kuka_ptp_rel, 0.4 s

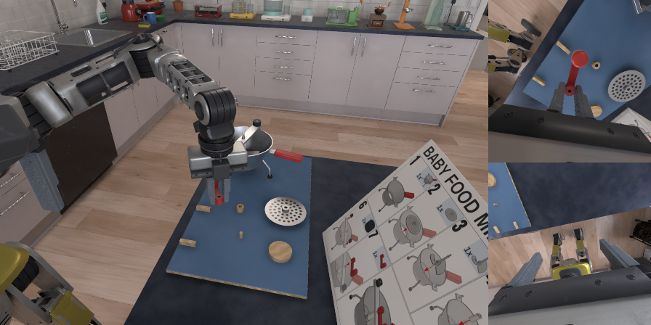R joints 140 28 -99 99 -44 98 -109, 331 -80 1222, 0 0 -100, 0 -100 0, 110. L joints 116 54 -114 104 104 -84 -19, 437 258 1010, 0 -1 -100, 90 43 0, 19. Torso joints 413. Base. Camera 574 -219 1438, -14 81 -57, 98 18 2

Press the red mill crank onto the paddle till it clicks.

R: PTP_REL {A1 0.01, A2 -0.05, A3 0.01, A4 0.03, A5 0.01, A6 -0.04, A7 0.06}
L: PTP_REL {A1 6.52, A2 5.76, A3 -3.02, A4 -4.43, A5 1.43, A6 -4.85, A7 30.84}
L: GRIP(0.2)
